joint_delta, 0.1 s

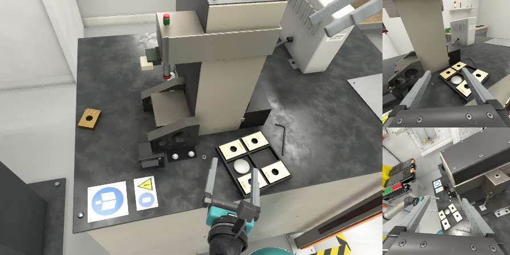R joints 74 18 -43 100 -88 82 16, 397 110 370, 3 79 -62, 87 -32 -37, 80. L joints -49 13 34 128 -75 43 -81, 274 257 101, 88 -41 -24, -43 -90 -5, 80. Torso joints 401. Camera 55 441 623, 54 -18 -82, -22 -97 7

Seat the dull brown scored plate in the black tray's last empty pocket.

L531448567420653591367500
